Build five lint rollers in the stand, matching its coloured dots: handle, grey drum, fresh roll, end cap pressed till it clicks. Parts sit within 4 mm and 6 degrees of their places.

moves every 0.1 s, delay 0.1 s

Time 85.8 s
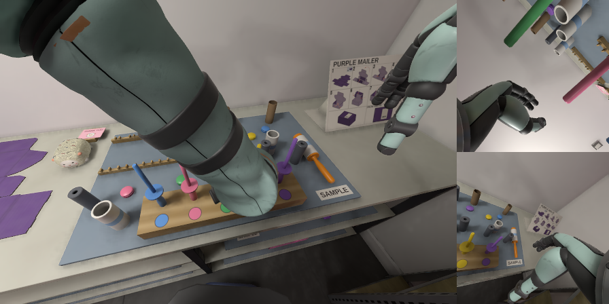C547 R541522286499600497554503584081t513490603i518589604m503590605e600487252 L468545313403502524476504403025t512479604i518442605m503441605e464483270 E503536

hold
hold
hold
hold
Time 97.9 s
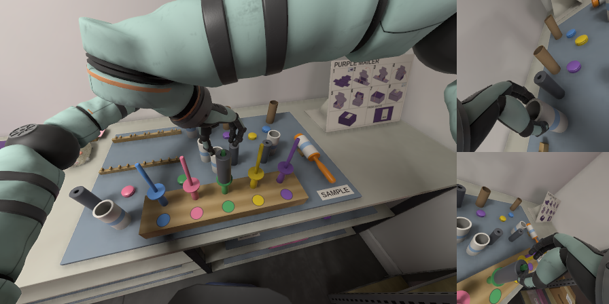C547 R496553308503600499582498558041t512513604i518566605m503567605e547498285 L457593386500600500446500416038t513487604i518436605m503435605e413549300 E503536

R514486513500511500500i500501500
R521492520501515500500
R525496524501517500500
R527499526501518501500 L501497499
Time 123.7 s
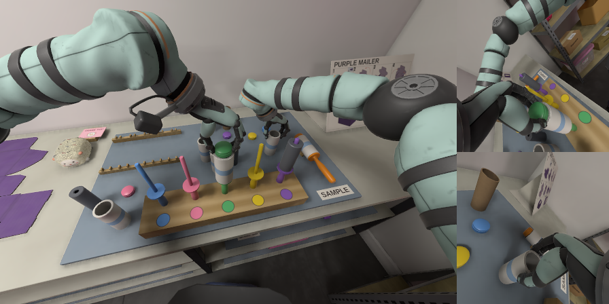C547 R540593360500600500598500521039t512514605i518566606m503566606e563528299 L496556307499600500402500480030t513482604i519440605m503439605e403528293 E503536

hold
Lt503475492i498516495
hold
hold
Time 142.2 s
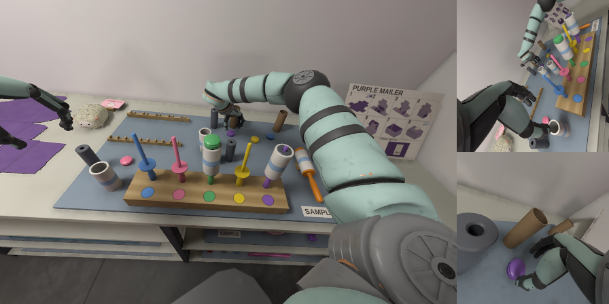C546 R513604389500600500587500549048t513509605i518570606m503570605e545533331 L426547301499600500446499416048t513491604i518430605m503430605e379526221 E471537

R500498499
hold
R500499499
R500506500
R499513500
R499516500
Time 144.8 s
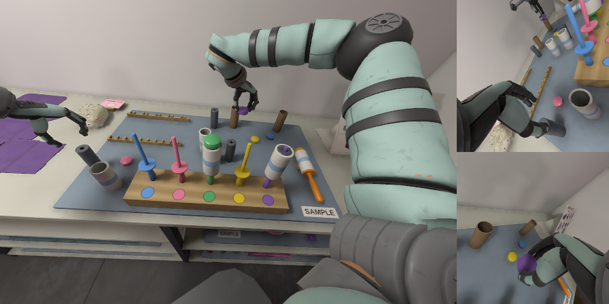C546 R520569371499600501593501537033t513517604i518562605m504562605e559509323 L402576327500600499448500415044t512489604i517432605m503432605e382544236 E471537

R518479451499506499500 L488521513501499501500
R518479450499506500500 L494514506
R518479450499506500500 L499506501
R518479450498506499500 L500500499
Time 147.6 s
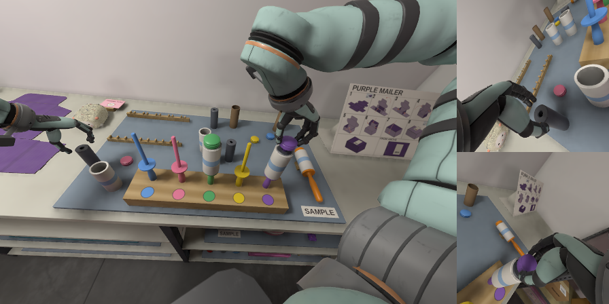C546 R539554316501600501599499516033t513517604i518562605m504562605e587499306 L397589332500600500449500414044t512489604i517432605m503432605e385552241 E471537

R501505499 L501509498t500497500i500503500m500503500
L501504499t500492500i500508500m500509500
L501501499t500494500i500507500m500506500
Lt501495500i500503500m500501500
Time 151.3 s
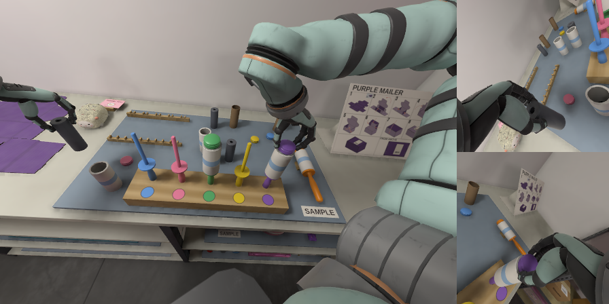C546 R539556316501600501599498516034t513517604i518563605m502564605e586500306 L397566332500600500449500414030t513482604i517439605m503440605e387540242 E471537

R495484508500496500500t500494500i500504500m501504500 L506445497
R490489519500492500500t500496500i500502500m501502500 L513448496
R484495531500488500500m501500500 L521453494
R479498539500485500500 L531460491500500501500
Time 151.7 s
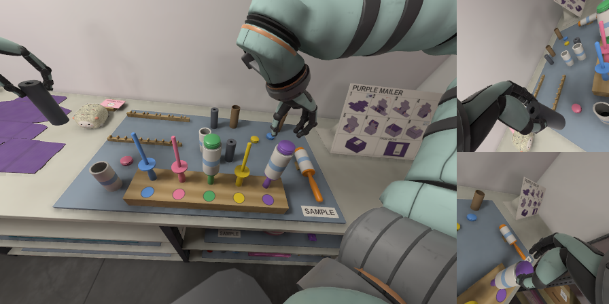C546 R536550321501600501598499522044t513511604i518568605m503568605e584496304 L400542331501600500449500414030t513482604i517439605m503440605e392527246 E471537

R476499543501483501500 L541471488e504481496
R475499544501482501500 L548482485t499495499i500503499
R475498545501482500500 L551491484
R475498545501482501500 L552497484
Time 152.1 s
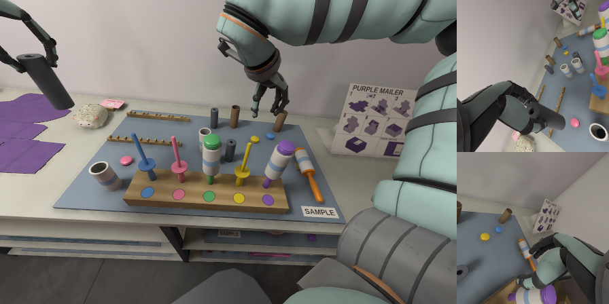C546 R526550339501600500589499545045t513511604i518568605m503568605e575495308 L417529327499600500449500414029t513482604i517440605m503439606e393519244 E471537

R475499545501482501500 L552499484
R475499545501482501500 L551501485
R475499545501481501500 L548503486
R475499545501481501500 L539506488
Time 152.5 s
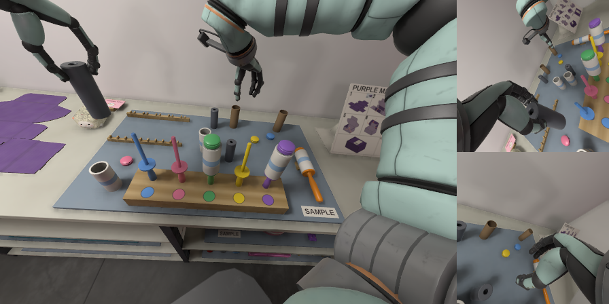C546 R515549360501600500574499567045t513511604i518568605m504568605e566497314 L440529320499600500449500414029t512482604i517440605m503439606e394516243 E471537

R475500545501482501500 L525508492
R474503544501482501500 L513506495
R475508544501482501500
R477516541501483501500 L500500498
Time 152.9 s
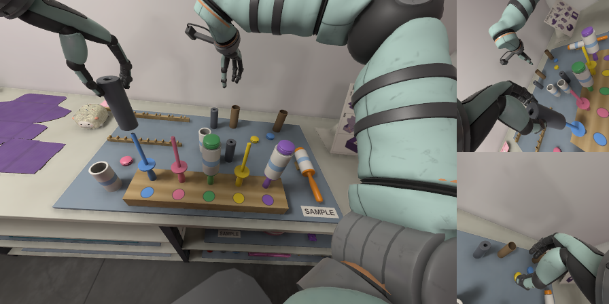C546 R504550380501600499553500585045t513511604i518568605m504568605e555503319 L452532317499600500449500414029t512482604i517440605m503439606e396515245 E471537

R479525537501485501500
R483534530501488501500
R487542522502491501500
R492546514502494501500
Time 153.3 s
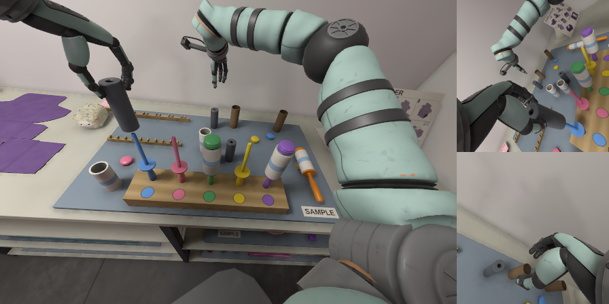C546 R494561397500600499533501594045t513511604i518568605m504568605e545514325 L452533317500600500449500414029t512482604i517440605m503439606e396515245 E471537

R496547507501496501500
R499539502
R500527499
R500514498
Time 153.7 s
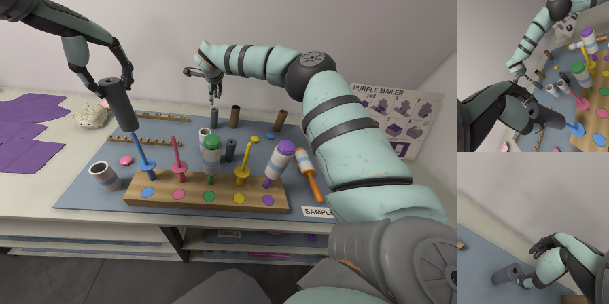C546 R492581401500600500527500596045t513511604i518568605m504568605e542525329 L452532317500600500449500414029t512482604i517440605m503439606e396515245 E471537

R500504498
hold
hold
hold
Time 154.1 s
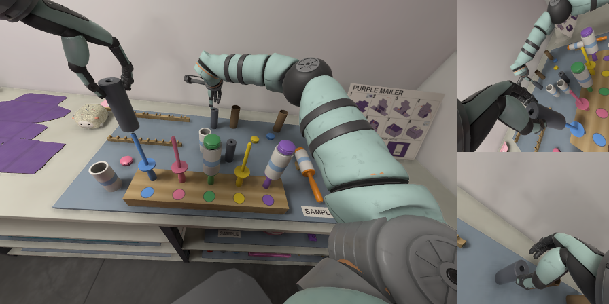C546 R492585401500600500527500596045t513511604i518568605m504568605e542527329 L452532317500600500449500414029t512482604i517440605m503439606e396515245 E471537

hold
R501503498 L500503497502500501500
R502508498 L501507496504500502500
R501512498 L501509497503500502500
R501514498 L500509498
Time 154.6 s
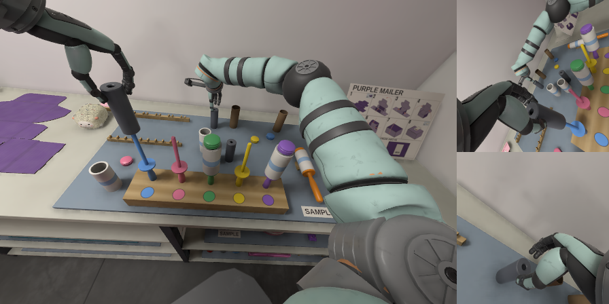C546 R492588401500600500527500596045t513511604i518568605m504568605e543528330 L452535316498600503449502414029t512482604i517440605m503439606e395516244 E471537

R501513498e497514503 L500509498t501495500m501503499
R500509498t500503500i500497500m500497500 L500507498
R501505498t500509500i500492500m500491500 L500503498
R500501498500500499500t500506500i500493500m500493500
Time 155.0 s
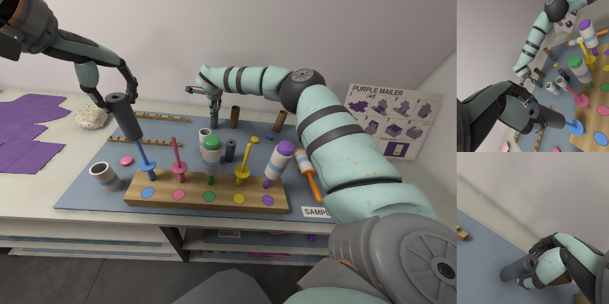C546 R492594401500600500527500596042t513512604i518566605m504567605e543532330 L452539316497600503449502414029t513482605i517440605m504440605e393518244 E471537

Rt500505500i500497500m500499500
Rt500501500i500498500m500498500
Rt500499500i500495500m500495500
Ri500497500
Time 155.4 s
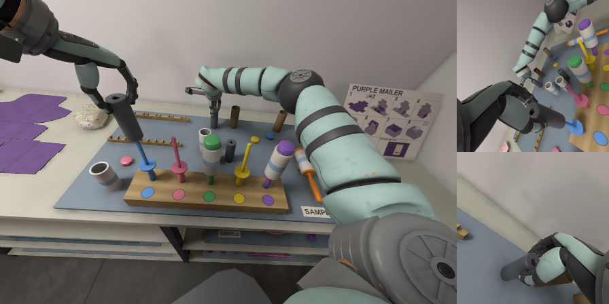C546 R492594401501600500527500596032t513517605i518561606m504561605e542533331 L452539316497600503449502414029t513482605i517440605m504440605e393518244 E471537

Rt500503500i500499500m500500499 L500500499t500493499i500503500m500504499
Rt500508499i500498499m500501499 L500505499t500491498i500504500
L500512499
Rt500508499i499497499m500498500 L500520499t501489498i500506499m500506498
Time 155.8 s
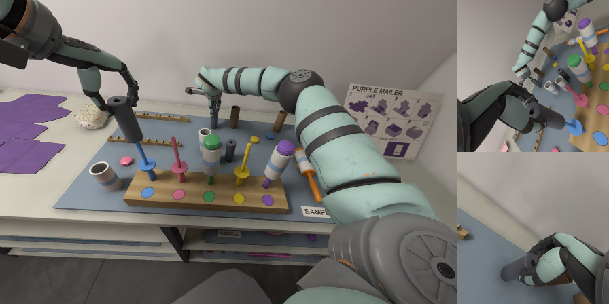C546 R492594401501600500527500596030t513517605i518560605m503560605e542533331 L452541316497600504449502414029t513481605i518440605m504440605e393519244 E471537

Rt500505499 L500525499
L500528498
L500528498
L500527499
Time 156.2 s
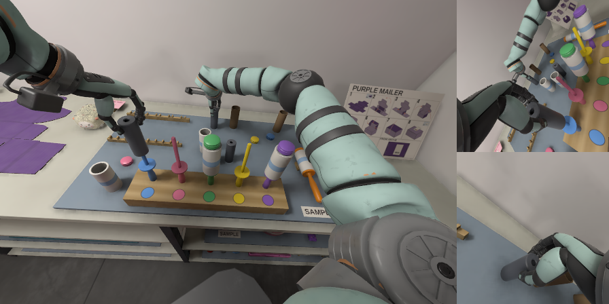C546 R492594401501600500527500596030t513518604i517560605m503560605e542533330 L452553316497600503449502414028t513481605i518441605m504440605e391525244 E471537

Ri500497500 L500525499
L500518498
L500511498
L501504499
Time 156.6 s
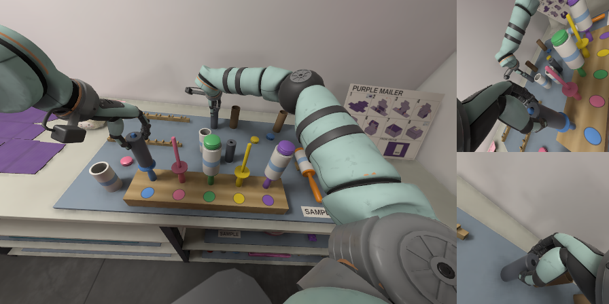C546 R492594401501600500527500596030t513518604i518560606m503560606e542533330 L452563316497600503449502414028t513481605i518441605m504440605e389531244 E471537

L501500499
hold
Ri500496499
R500497499 Lt500492498i500504499m500504499
R501490499 L500498499t500497500i500501500m500501500
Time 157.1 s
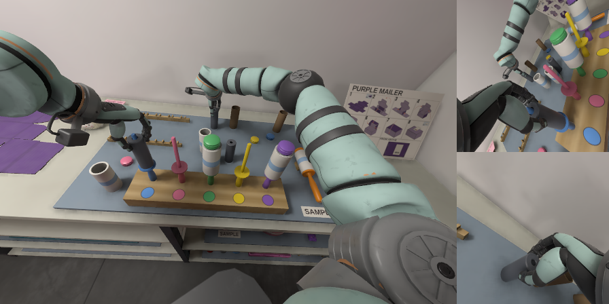C546 R492594401501600500527500596030t513518604i518560606m503560606e542533331 L452564316497600503449502414028t513481605i518441605m504440605e389532244 E471537

R501481498500501501500t501506499 Lt500501500i500499500m500499500
R500468498500502501500 Lt500501500i500499500m500499500
R501456498500504500500 L501497499t500502500i500498500m500498500
R502449496500505499500 L500491498t500502500i500497500m500497500
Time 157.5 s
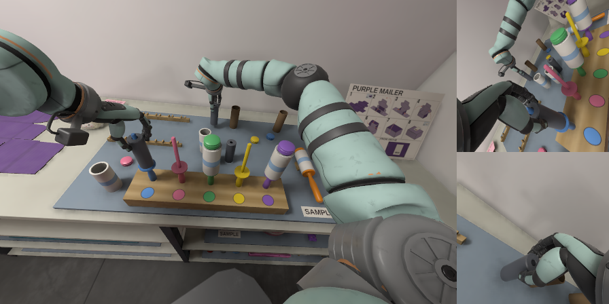C546 R492586401500600500528500596030t513517604i518560605m503560606e543529330 L452564316497600503449502414031t513483605i518440605m503439605e389532244 E471537

R502448492500506500500 L500485498t500506500i500494500m500494500
R505451482500508500500 L496481498500499500500i500494500
R509456470500510500500 L490480498500498500500t500501500i500499500m500499500
R511463461500511500500t500506499 L478486498500495500500t500504500i500495500m500496500
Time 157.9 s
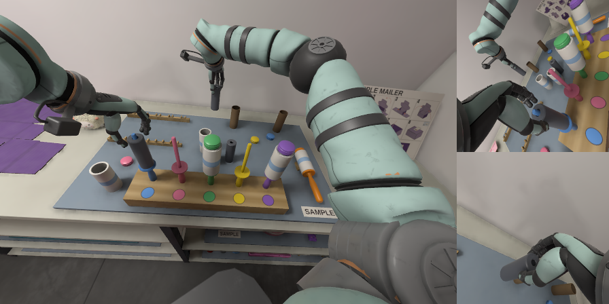C546 R493565397500600500537500593030t513518604i518560605m503560606e543517326 L452559316498600503449502414041t513487605i518434605m503433605e390529243 E471537

R512470456499511499500 L466494498499492499500t500507500i500493500m500494500
R513475453499512499500 L455499498499490499500
R513479451499512500500 L450501499499489499500
R514480450499511500500 L454509499499490499500
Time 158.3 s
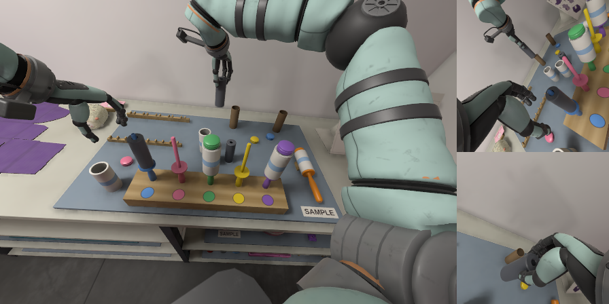C546 R499551380500600501553500585030t513518604i518560605m503560606e551504320 L437556316498600502459501409052t513493605i518428605m503428606e385528236 E471537

R515481450499511499500 L462519498499491499500
R515482451499512499500 L474531499499494500500
R515482451499512499500 L485541499500497500500
R515482451499512499500 L494544499500498500500
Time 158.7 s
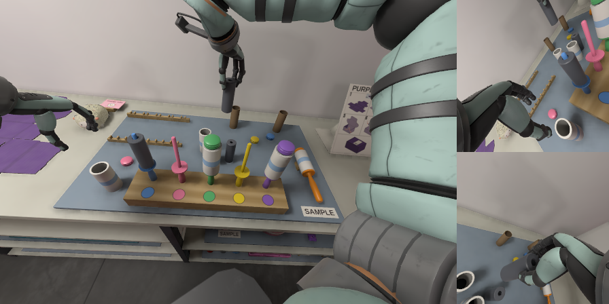C546 R505543358499600501566500575030t513518604i518560605m503560606e560494313 L420565316500600500471500404055t513495605i518427605m503427605e380534229 E471537

R515482450499511500500 L499541499
R515483450499511500500 L501531499
R515483450499512499500e508489485 L501519499
R514485452499511499500e507490486 L501508499e500503501
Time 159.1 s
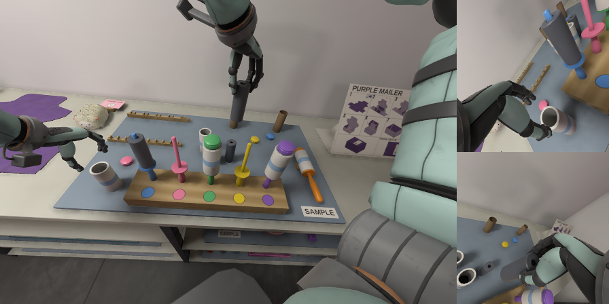C546 R511536337499600501578500563030t513518604i518560605m503560606e566487305 L418583316500600500473500404055t513495605i518427605m503427605e379543228 E471537

R512489457499510500500
R509495468499508500500
R506501480499505499500
R503502491 L501499500
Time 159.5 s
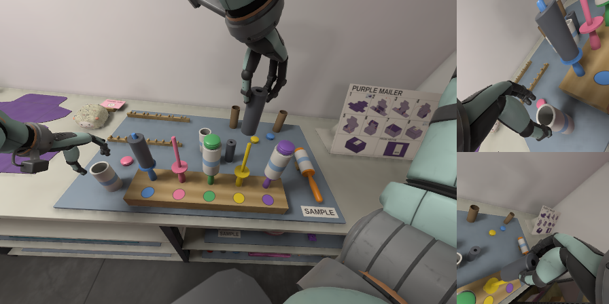C546 R516532319499600501586500550030t513518604i518560605m503560606e570484299 L418585316500600500473500404055t513495605i518427605m503427605e378543228 E471537

hold
R501499499499500500500
hold
hold
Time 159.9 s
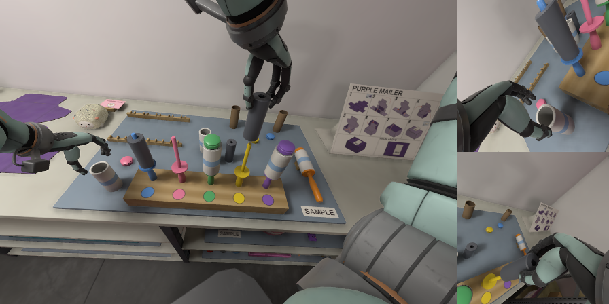C546 R517532317500600500587500549030t513518604i518560605m503560606e570483299 L419585316500600500473500404055t513495605i518427605m503427605e379543228 E471537

hold
hold
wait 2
R501505498 L501503498
R501510498499500499500 L501508498
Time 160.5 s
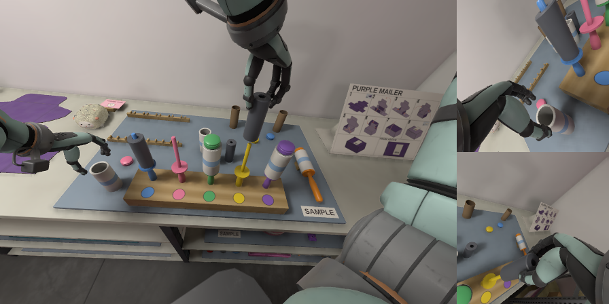C546 R517533316500600500587500549030t513518604i518560605m503560606e570483299 L419585316500600500473500404055t513495605i518427605m503427605e378543228 E471537

R501511499t500505499m500498499 L501512498
R501510499 L501514499
R501509499 L501513499
R501506499i500497500 L500509499t500499500i500503500m500503500
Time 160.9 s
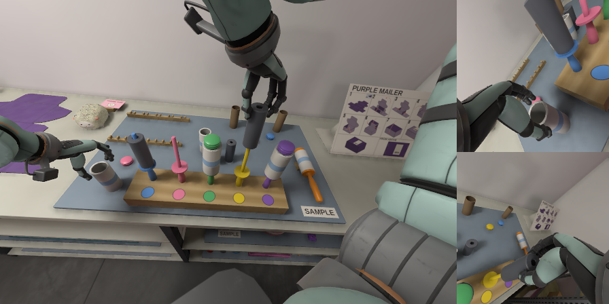C546 R517538316501600499587500549030t513517604i518560605m503560605e569486302 L419592316500600500473500404055t513495605i518427605m503427605e378546228 E471537

R501503499 L500504499t500493500i500508500m500508500
L501501499t500490500i500511500m500511500
L501500499t500490500i500505500m500505500
R500498499 Lt500502500i500502500m500505500
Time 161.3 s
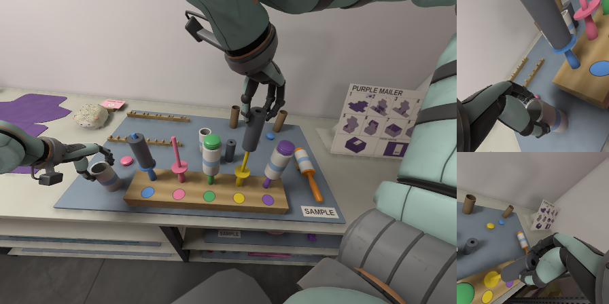C546 R517540316501600499587500549030t513517604i518560606m503560605e569487303 L419594316500600500473500404041t513489605i518435606m503435606e378548228 E471537

Lt500498499i499502499m500501499
hold
R501500499t500506500i500496499 Lt500495500i500503500
R501505499t501510498i499494498m500497499 Lt500495500m500501500
R501512499 Lt500496500m500502500
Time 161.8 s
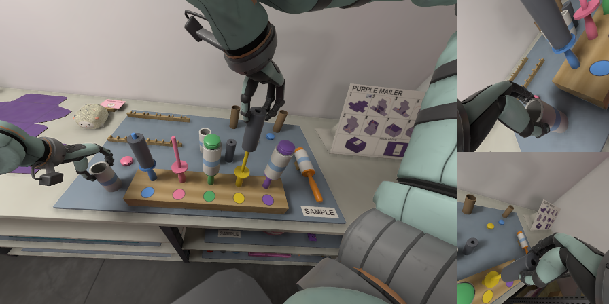C546 R517540316501600499587500549030t513517604i518560606m503560605e569487303 L419594316500600500473500404041t513489604i518435605m503436605e378548228 E471537

R501520499t501511498i499494499m500496499 Li500504500
R501526499i500493499
R501528499
R501528499
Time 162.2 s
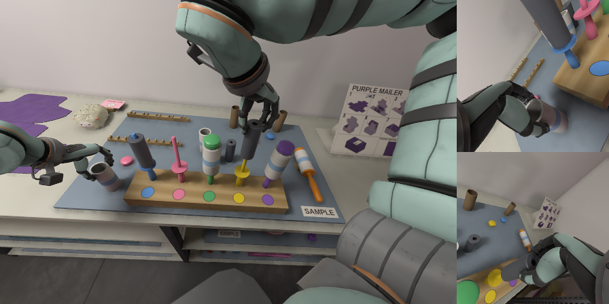C546 R517549316501600499587500549029t513518604i518560605m503560605e568492309 L419594316500600500473500404040t513489605i518436606m503437605e378548228 E471537

R500526499
R500524499
R501518499
R501511499
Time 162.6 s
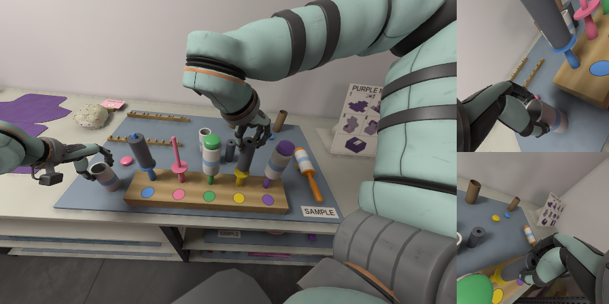C546 R517561316501600499587500549029t513518604i518559605m503559605e566498315 L419594316500600500473500404039t513489605i518437606m503437605e378548228 E471537

R501504499
hold
hold
Rt500505499i500497499m500498499 L501491499
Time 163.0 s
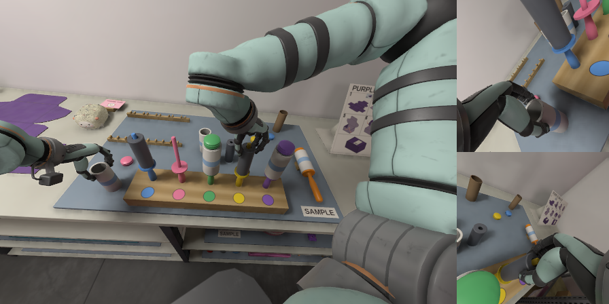C546 R517564316501600499587500549029t513518604i518559605m503559605e565500316 L419594316500600500473500404039t513489605i518437606m503437605e378548228 E471537

R501498499t500501500i500499500m500499500 L501482499
Rt500499500i500501500m500501500 L501470499
R501497499t500499500i500502500m500502500 L501458499
R501492499t500498500i500502500m500503500 L501451499
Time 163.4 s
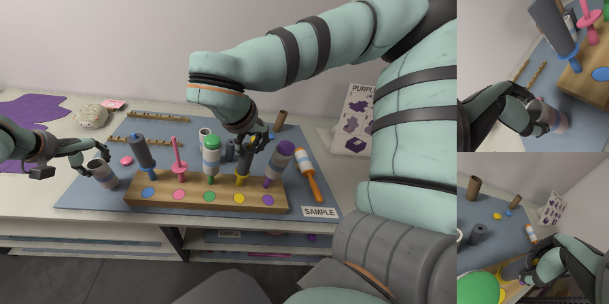C546 R518564316501600499587500549031t513517605i518560606m503560605e566500316 L419587316500600500473500404039t513489605i518437606m503437605e378544227 E471537

R501485499t500497500i500503500m500503500 L501449499
R500475499500501500500t500494500i500507500m500506500 L500448499
R501468500t500499500i500503500m500502500 L500447499
R503471502500502500500t500495500i500506500m501506500 L501447499
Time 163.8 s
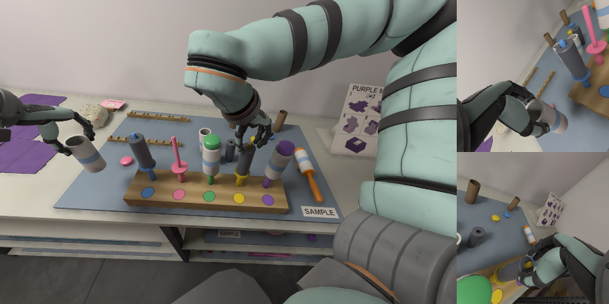C546 R517558316501600499587500548038t513514605i518564606m503564605e567496313 L419565316500600500473500404039t513489605i518437606m503437605e380533228 E471537

R506478508500504500500 L502448499
R513485521501506500500 L506450499
R520491532501507500500 L511453500
R525496539501508500500 L522462501
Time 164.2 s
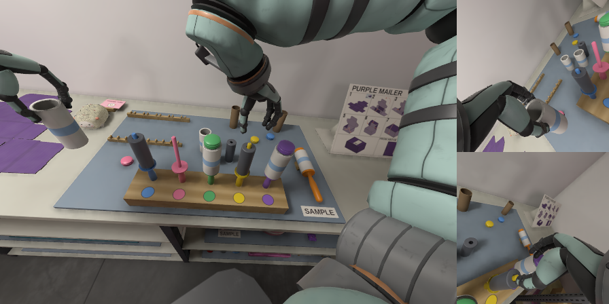C546 R520548322500600499590500543047t513509605i518570606m504569605e571492308 L420543316500600500473500404039t513489605i518437606m503437605e384523231 E471537

R527499543501508500500 L534472501
R527500543501508499500 L543484501
R527501543501509499500 L548494501
R527502543501509500500 L546500500
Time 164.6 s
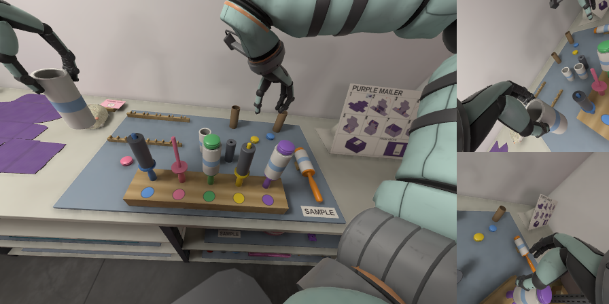C546 R531547340500600498595500532048t513509605i518570606m504570605e577494307 L433530316500600500473500404039t513489605i518437606m503437605e390514236 E471537

R527502543501508500500e501512509 L541503500
R526502543502508499500 L529506500
R526503543502508499500 L515508499
R525505542502508500500 L505505498
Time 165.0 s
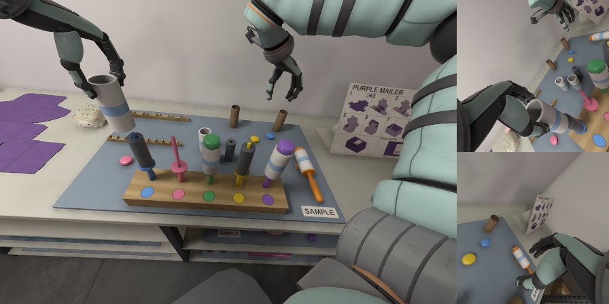C546 R542548359500600498598501519048t513509605i518570606m504570605e578498309 L451532317499600500473500404039t513489605i518437606m503437605e396511242 E471537

R524510541502508500500
R523517539501508499500
R522525536501507499500
R518534529502505500500
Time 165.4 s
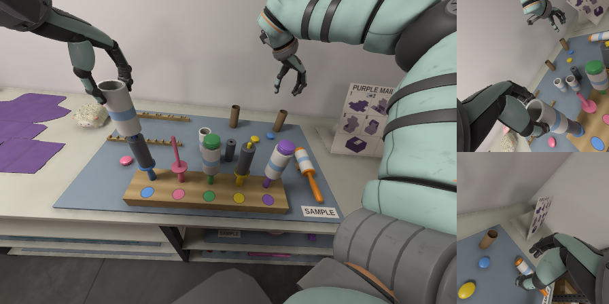C546 R553553378500600499600500506048t513509605i518570606m504570605e573503316 L452534317500600500473500404039t513489605i518437606m503437605e397511243 E471537

R513541522502504500500 Lt501495499
R509546514501503500500
R505549507 L499498498
R502550502
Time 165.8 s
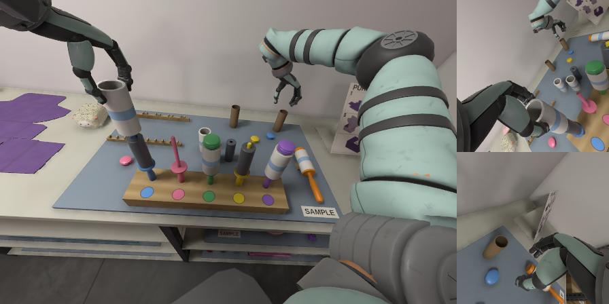C546 R560571389500600499600500499048t513509605i518570606m504570605e570515323 L452534317500600500473500404039t513488604i518437606m503437605e396511243 E471537

R500549499501500500500
R500546499
R499541498
R499530498501500500500
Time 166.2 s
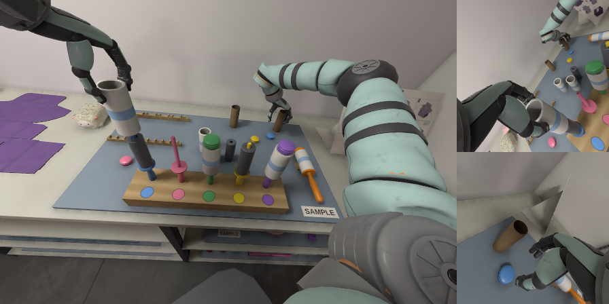C546 R560594390500600500600500499048t513509605i518570606m504570605e570526327 L452534317500600500473500404039t513488604i518437606m503437605e396511243 E471537

R500518498
R500507498
hold
R500498498
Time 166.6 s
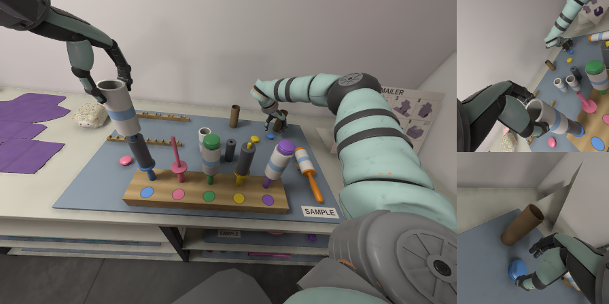C546 R560604390500600500600500498048t513509605i518570606m504570605e569531328 L452534317500600500473500404039t513488604i518437606m503437605e396511243 E471537

hold
Lt500497500
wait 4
R499497498 L499498498
hold
hold
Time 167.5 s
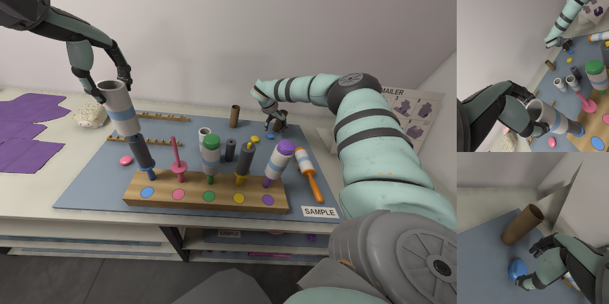C546 R560604390500600500600500498048t513509605i518570606m504570605e569531328 L452534317500600500473500404039t513489604i518437606m503437605e396511243 E471537

hold
R499506498 L499504498501500499500
R499514498 L499509498502500499500e495505498
R499516498 L499511498502500499500
R500513498t500504500i499498500m500497500 L500511498501500498500
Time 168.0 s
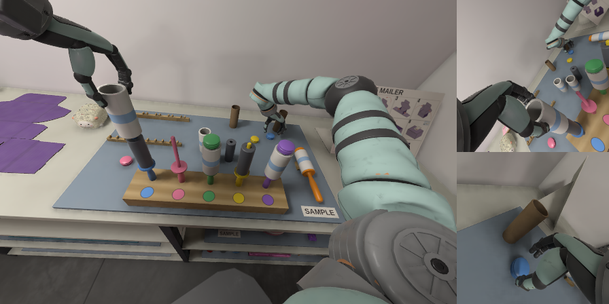C546 R560607390500600500600500499048t513509605i518570606m504570605e568533329 L452536317501600501473501404039t513489604i518437606m503437605e395512242 E471537

R500507498500500500500t500510500i499492500m500492500 L499510498
R500502499t500511500i500488500m500488500 L499506499
Rt500503500i500499500m500499500
Rt500504499i500499499m500500499
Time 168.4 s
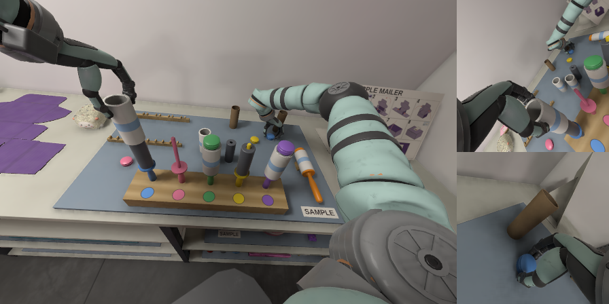C546 R560612390500600500600500498034t513516605i518563606m504563605e568536329 L452541317503600502473503404039t513489604i518437606m503437605e393515242 E471537

Rt500506499i500498499m500499499
hold
Rm500497500 Lt500497500i500502499
Ri500497500 Lt500499500i500501500
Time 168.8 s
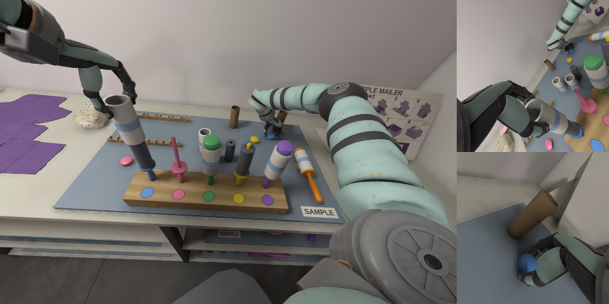C546 R560612390500600500600500498034t512517604i518563605m504563605e567536330 L451541317503600502473503404039t513489604i518437606m503437605e393515242 E471537

Lt500501500i500499500m500499500
Lt500501500i500498500m500498500
Lt500502500i500498500m500497500
Lt500503500i500497500m500497500
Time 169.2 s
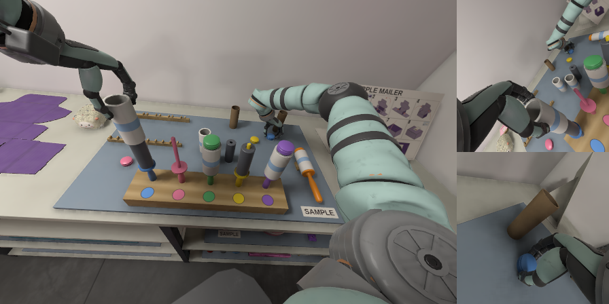C546 R560612390500600500600500499033t512517604i518563605m504563605e567536330 L451541317502600502473503404041t513490604i518436605m503436605e393515242 E471537

Lt500503500
Lt500501500i500496500m500497500
Lt500499500
L500495498
